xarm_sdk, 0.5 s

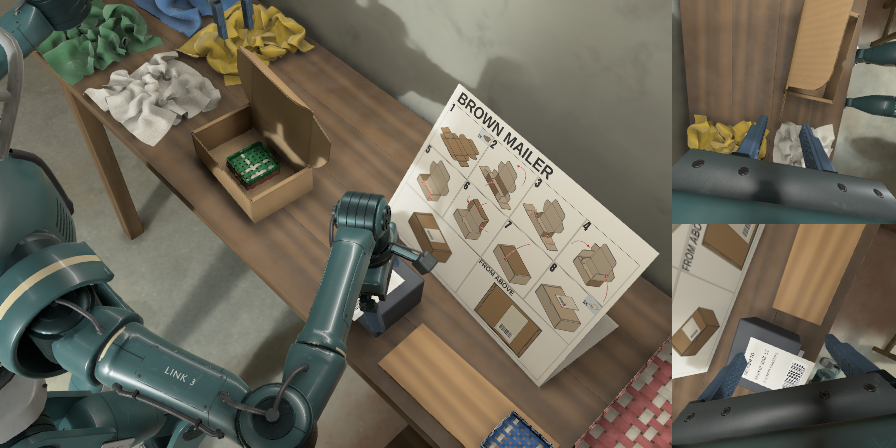R 452 -416 117, 14 -14 -98, -84 -54 -4, 108. L 609 140 226, -9 -17 -98, -99 13 7, 45. Base. Camera 8 -779 1094, 40 43 -81, 73 -68 0
right.set_servo_cartesian([452.5, -415.8, 116.9, -177.5, -11.0, -57.4])
right.set_gripper_position(837)
left.set_servo_cartesian([608.8, 139.6, 226.2, 175.8, -10.2, -96.6])
left.set_gripper_position(349)
base.move(0.0, 0.0, 0.0)

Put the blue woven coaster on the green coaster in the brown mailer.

right.set_servo_cartesian([453.2, -540.1, 112.6, -179.0, -11.8, -71.4])
left.set_servo_cartesian([609.0, 139.5, 225.8, 175.8, -10.1, -96.6])
